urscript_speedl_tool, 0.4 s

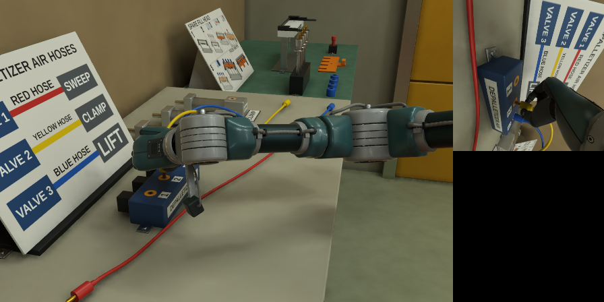R -127 399 830, 8 52 85, -100 4 7, 5, tips 17 33 124, 15 61 125, 7 45 62, -10 43 56, -22 42 51. Base. Camera 1332, 0 41 91, 100 1 0

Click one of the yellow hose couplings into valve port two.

speedl(in_tool([0.006, 0.000, 0.002, 0.00, 0.00, 0.00]), a=5)
rq_move(255)
set_thumb([0.000, 0.000, 0.000])
set_index([0.001, -0.003, 0.000])
set_middle([0.000, 0.000, 0.000])
set_ring([0.000, 0.000, 0.000])
set_little([0.000, 0.000, 0.000])
set_base([0.000, 0.000, 0.000])
